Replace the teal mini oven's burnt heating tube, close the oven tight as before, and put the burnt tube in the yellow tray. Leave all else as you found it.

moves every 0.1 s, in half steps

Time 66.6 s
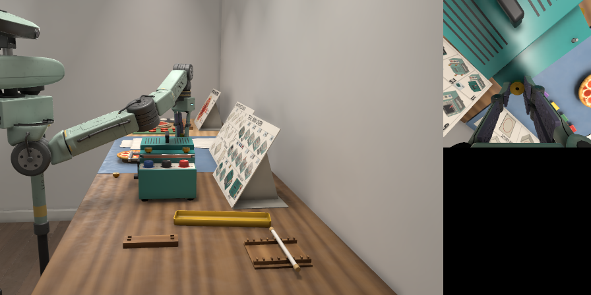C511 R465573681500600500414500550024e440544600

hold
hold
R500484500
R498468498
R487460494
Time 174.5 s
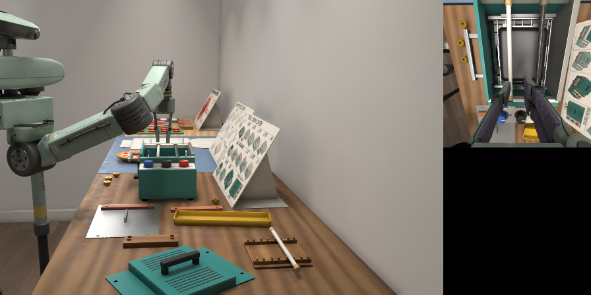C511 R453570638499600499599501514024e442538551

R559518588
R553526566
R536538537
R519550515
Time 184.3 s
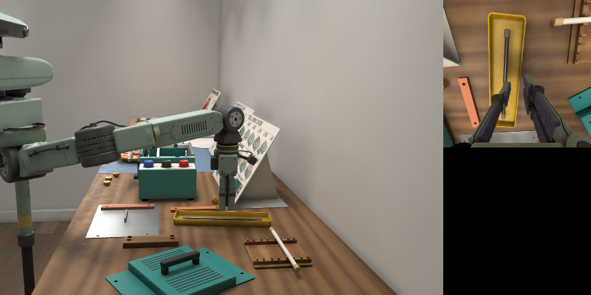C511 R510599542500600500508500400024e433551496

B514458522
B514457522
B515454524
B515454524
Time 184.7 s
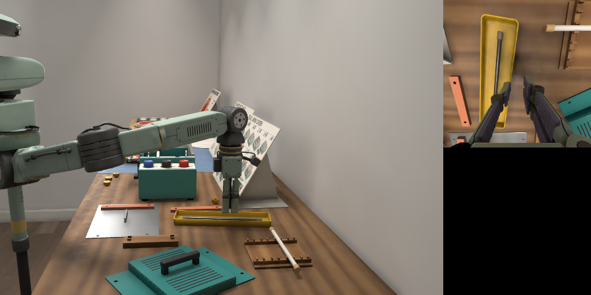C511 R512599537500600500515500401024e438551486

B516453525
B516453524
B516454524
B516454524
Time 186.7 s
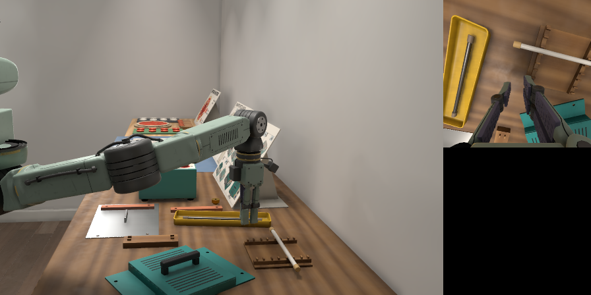C511 R523599518500600500537500407024e463551452

hold
hold
R513484490500476500500
R527468477500448500500
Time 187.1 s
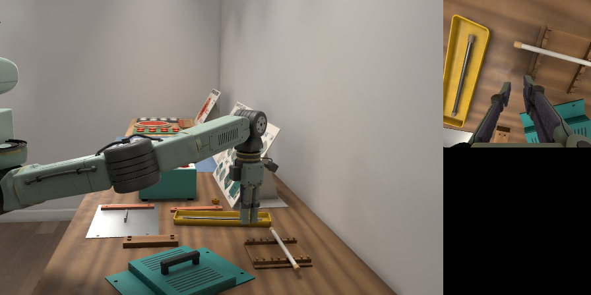C511 R524599518500600500542500409024e463551452

R545464462500420500500
R557470452500402500500
R563480449500394500500
R565486449500394498500
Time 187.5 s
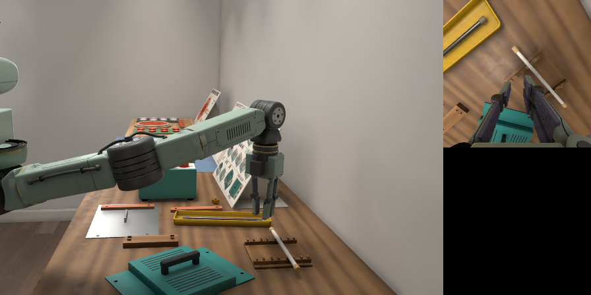C511 R534592509499600501588501452024e464550456

R565494449500400498500
R557502452498412498500
R539516467498438498500
R519526483500468498500
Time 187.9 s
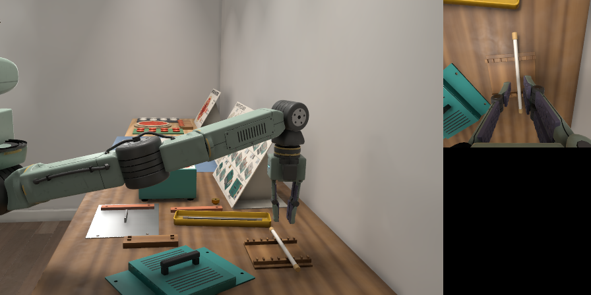C511 R546592499499600500600500510024e466552462

R507522495500488498500
hold
hold
hold
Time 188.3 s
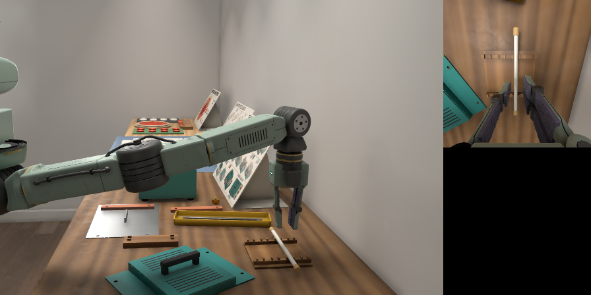C511 R546595499500600500599500515024e466553462

hold
R498522498
R495544497
R495558497500502500500
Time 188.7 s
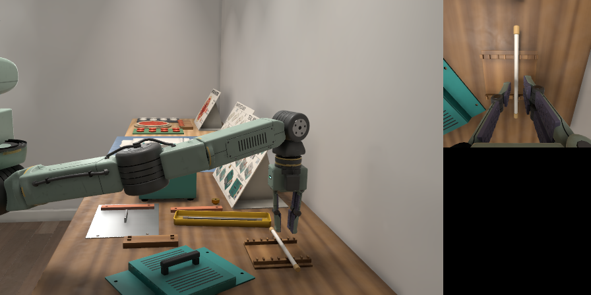C511 R546599499500600500599500515024e466555459

R497554496
R498546500
R500534498
R500518500
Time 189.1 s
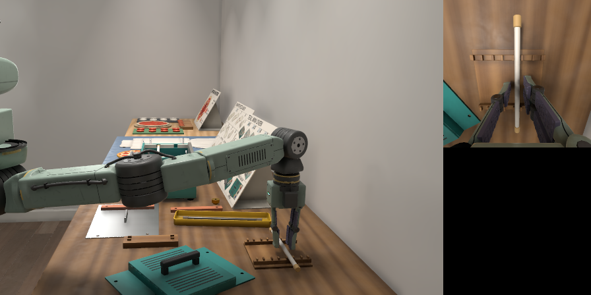C511 R546608498500600500599500514024e466560456

hold
hold
R500498500500500500484
hold
hold
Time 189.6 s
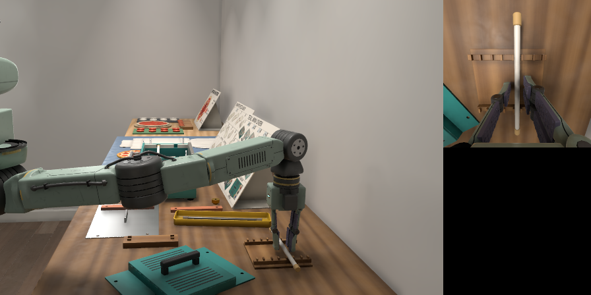C511 R546609498500600500599500514024e466560456

hold
hold
hold
hold
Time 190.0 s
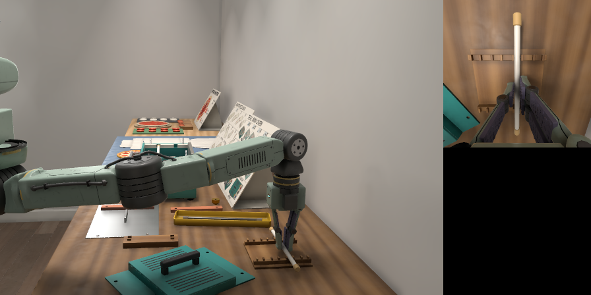C511 R546609498500600500599500514010e466560456

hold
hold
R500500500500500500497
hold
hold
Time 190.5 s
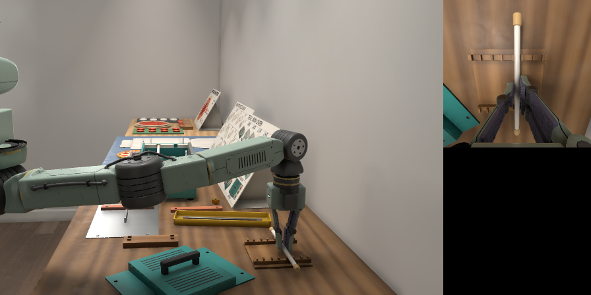C511 R546609498500600500599500514009e466560456

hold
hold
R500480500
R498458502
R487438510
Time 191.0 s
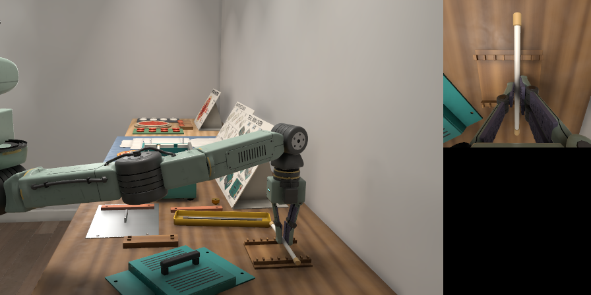C511 R545604499500600500599499514010e466558457

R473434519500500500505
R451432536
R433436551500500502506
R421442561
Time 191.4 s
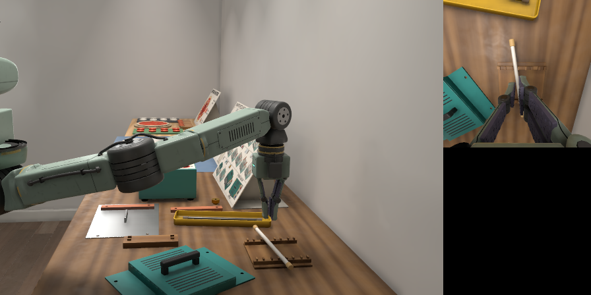C511 R535590507501600500599499514006e464551455

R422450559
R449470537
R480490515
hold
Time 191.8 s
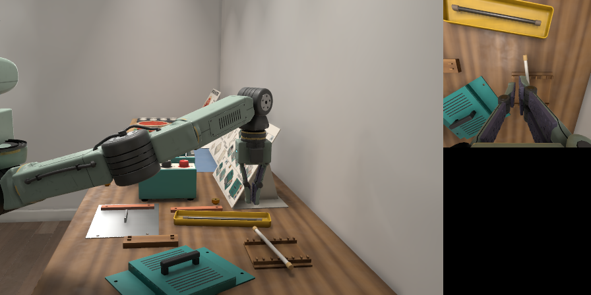C511 R526585513500600500599500514006e462547453

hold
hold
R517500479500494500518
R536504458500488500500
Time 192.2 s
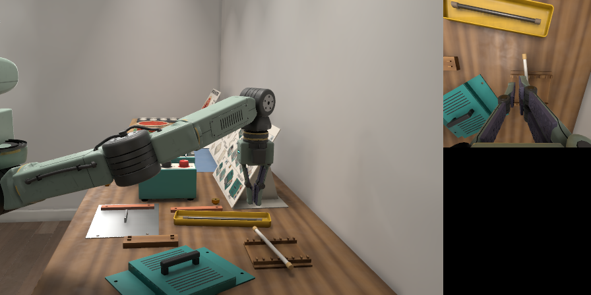C511 R528585511500600500599500517008e462547453

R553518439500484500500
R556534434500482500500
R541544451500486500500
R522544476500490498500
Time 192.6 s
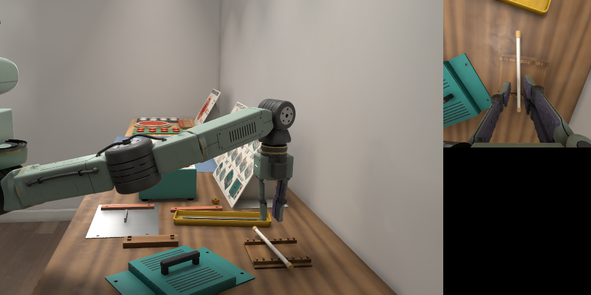C511 R537592500499600501596500527024e463551453

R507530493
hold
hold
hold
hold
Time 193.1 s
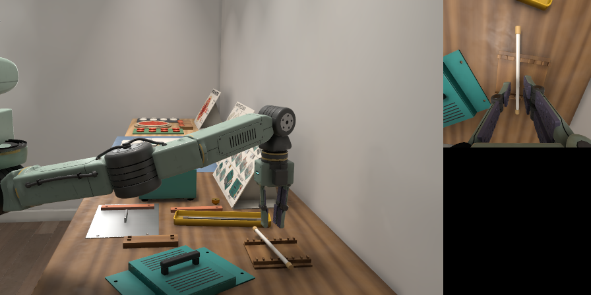C511 R538595499500600500596500529024e463553451

R502522502
R502544502
R502560500
R500556500
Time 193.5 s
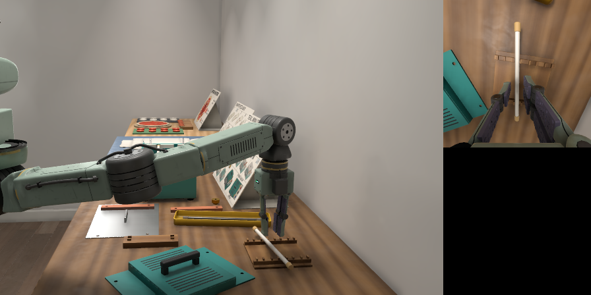C511 R538602499500600500596500529024e464556450

R498546500
R500532500
R500516500
R500506500
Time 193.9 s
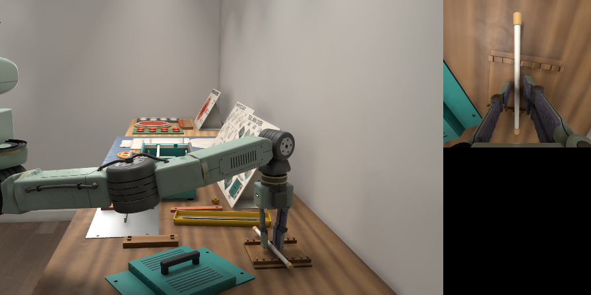C511 R538609499500600500596500529024e464560449

hold
R500500500500500500484
R500500500
hold
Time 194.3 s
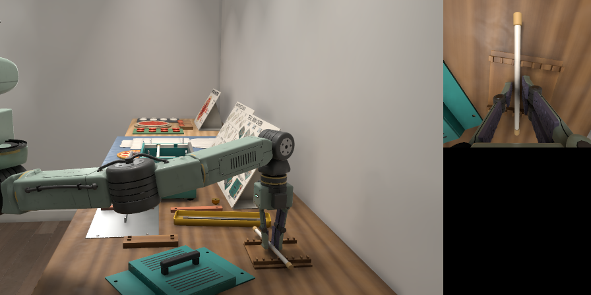C511 R538609499500600500596500529015e464560449

hold
hold
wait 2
R500500500500500500497
hold
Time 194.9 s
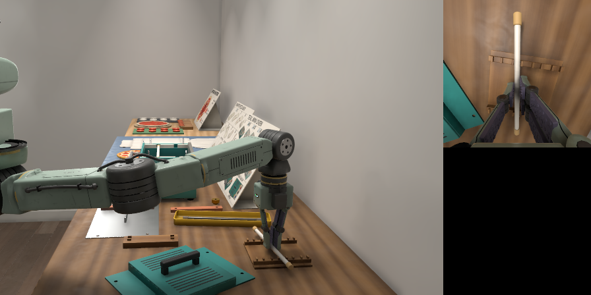C511 R538609499500600500596500529009e464560449

hold
hold
hold
R500480500
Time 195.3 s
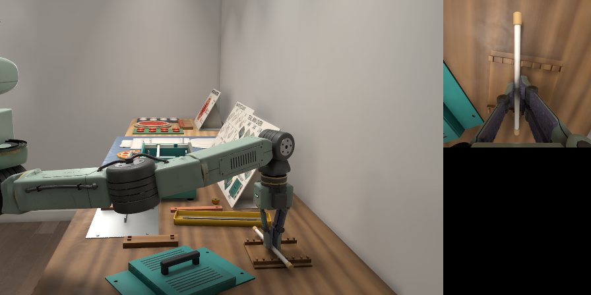C511 R538609499500600500596500529009e464560449

R498458500
R489440508
R479436518
R459434535
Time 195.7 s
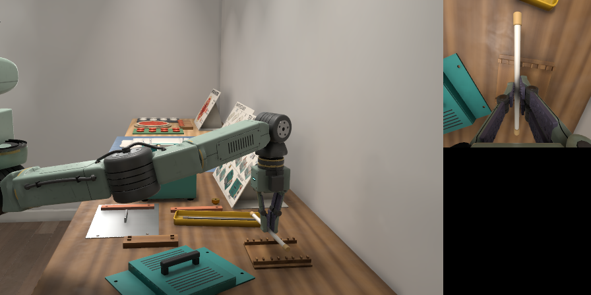C511 R535597502501600500596499529009e463555450

R441434550
R426440559498500502500
R425448561
R421454565
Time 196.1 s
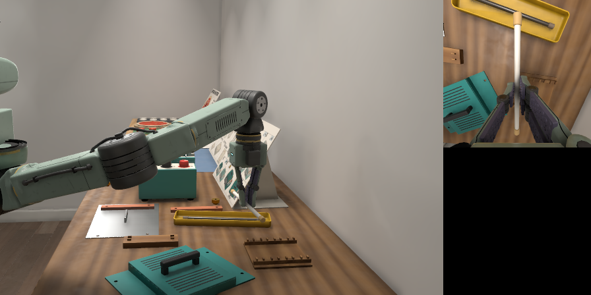C511 R521585514500600499596500529009e461548450

R420458568
R418460568
R419464566
R416466568
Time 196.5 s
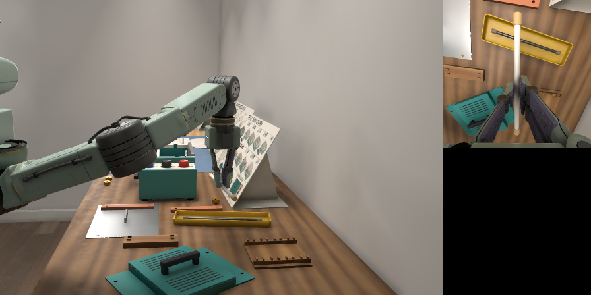C511 R504578527500600499596500529009e460542452

R416466570
R418468568
R418472568
R416474568
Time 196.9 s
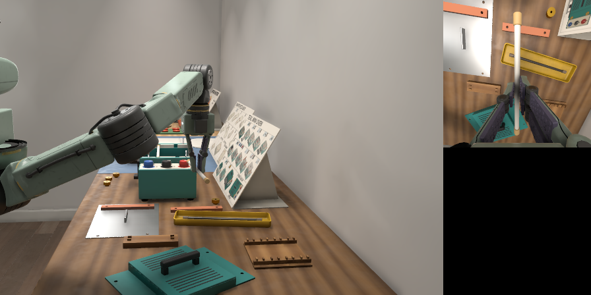C511 R487571541500600499596500529009e460537458

R418474570
R416474570
R416476570
R416480568
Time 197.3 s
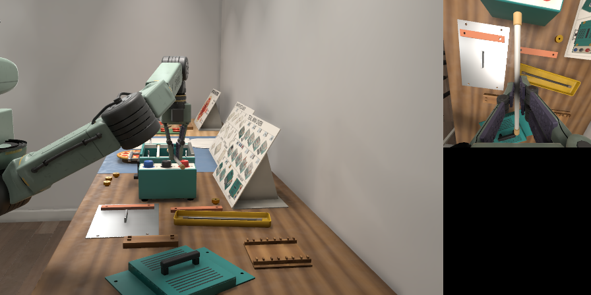C511 R470566556500600499596500529009e459531468

R416482568e497484559
R416484568e505504570
R417488566e505508570
R434498555
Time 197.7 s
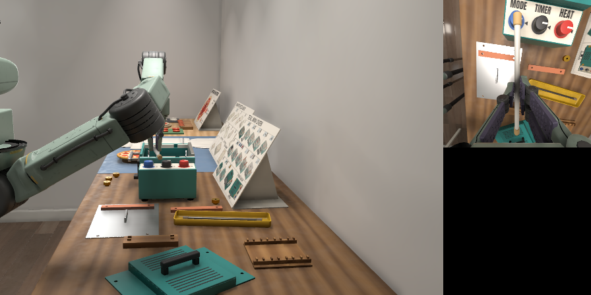C511 R453563569500600499596500529009e459530482

R455504538
R477506518
hold
R500500500
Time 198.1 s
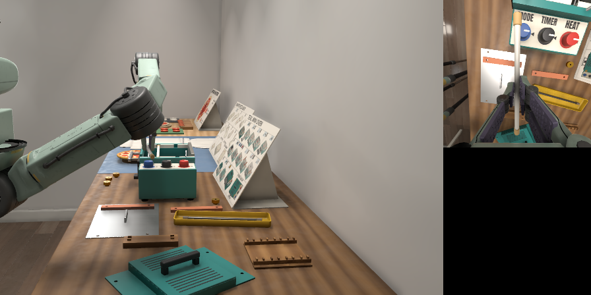C511 R448564573500600499596500529009e458529487

hold
hold
B499502499
B498505497
B497510495
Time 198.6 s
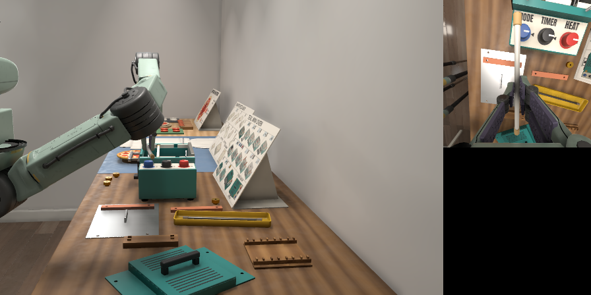C511 R448564573500600500596500528009e458530487

B496514494
B495518492
B494522489
B493526487
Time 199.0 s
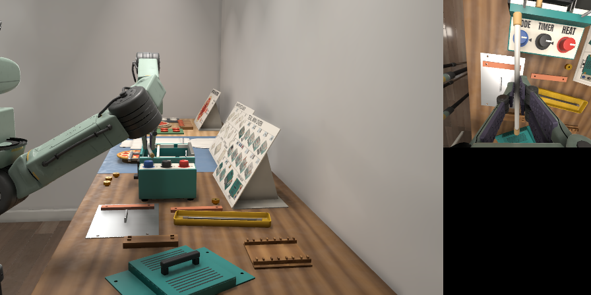C511 R448564577500600500597500526009e456530491

B491529486
B490532485
B490535483
B489538482
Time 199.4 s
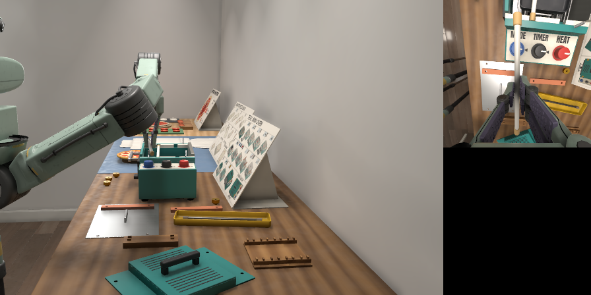C511 R448564584500600500598500522009e452530498

B488541480
B488543480
B488544479
B487545478
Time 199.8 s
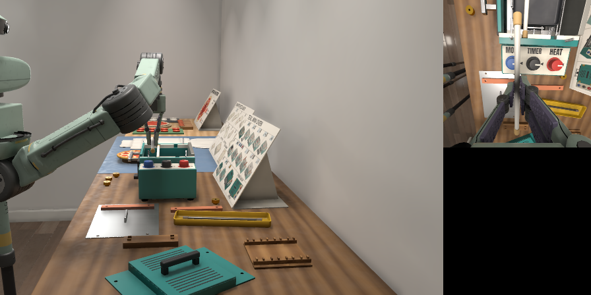C511 R449564594500600500599500516009e448530508

B487546477
B487547478
B487547478
B487547478
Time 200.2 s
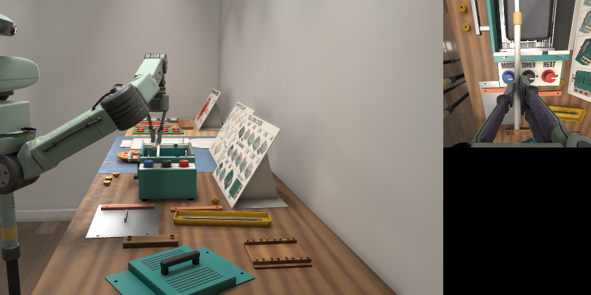C511 R450564605500600500599501510009e444530519

B486548477
B487546478
B487545478
B488543478
